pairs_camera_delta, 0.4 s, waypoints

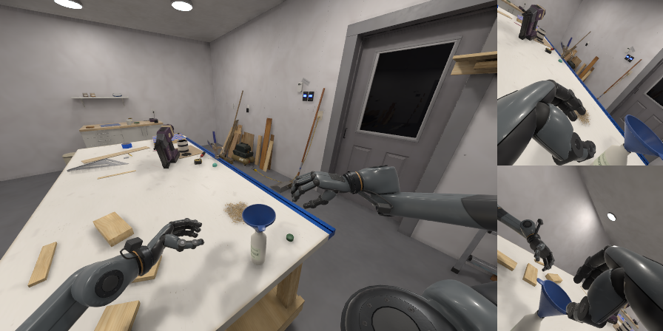R 162 107 506, -63 64 44, -77 -59 -24, 32, tips 17 22 123, 26 71 125, 6 71 124, -15 71 121. L -155 208 501, 87 16 46, 38 37 -85, 44, tips 17 -17 123, 26 -77 125, 6 -77 125, -15 -77 121. Camera 598, 0 -92 -40

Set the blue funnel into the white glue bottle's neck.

done
